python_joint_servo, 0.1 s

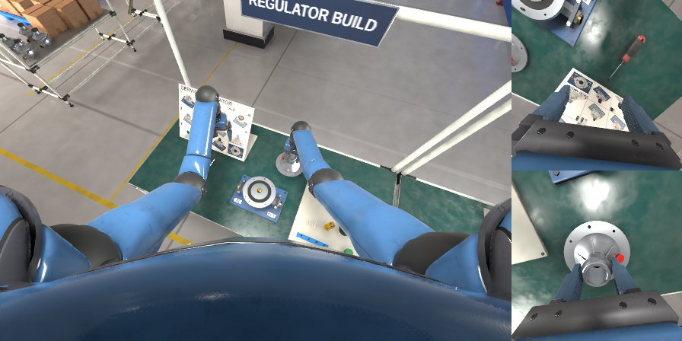R joints -5 34 40 0 -74 30, 608 -175 74, 0 0 -100, 43 90 -1, 52. L joints -4 31 75 0 -106 4, 614 176 235, 0 0 -100, 0 100 0, 94. Torso joints 845. Base. Camera 94 1 942, 45 1 -89, 2 -100 0
right.servo_j([-0.079, 0.595, 0.698, -0.005, -1.295, 0.527])
right.gripper.move(0.052)
left.servo_j([-0.074, 0.542, 1.301, 0.000, -1.843, 0.074])
left.gripper.move(0.094)
torso.move(0.845)
base.move(0.000, 0.000, 0.000)

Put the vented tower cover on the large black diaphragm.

right.servo_j([-0.081, 0.550, 0.848, -0.005, -1.400, 0.418])
right.gripper.move(0.042)
left.servo_j([-0.074, 0.541, 1.303, 0.000, -1.844, 0.074])
